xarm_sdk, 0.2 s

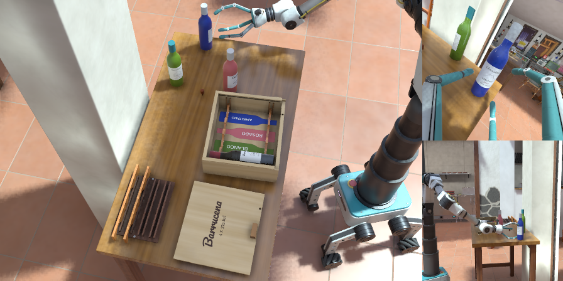R 592 -666 98, 98 -6 -17, -6 -100 -1, 105, tips 0 -59 200, 51 30 199, -51 29 200. Base. Camera 872 813 1611, -8 -52 -85, -98 19 -3
arm.set_servo_cartesian([591.6, -665.8, 97.6, -178.0, -80.2, -5.4])
arm.set_gripper_position(509)
arm.move_thumb(0.0, -59.0, 199.6)
arm.move_index(50.7, 29.7, 199.3)
arm.move_middle(-50.7, 29.3, 199.7)
base.move(0.0, 0.0, 0.0)

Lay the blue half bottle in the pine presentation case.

arm.set_servo_cartesian([597.6, -665.9, 98.1, -178.0, -80.2, -5.4])
arm.set_gripper_position(512)
arm.move_thumb(0.0, -58.8, 199.6)
arm.move_index(50.9, 29.8, 199.3)
arm.move_middle(-50.4, 29.8, 199.7)
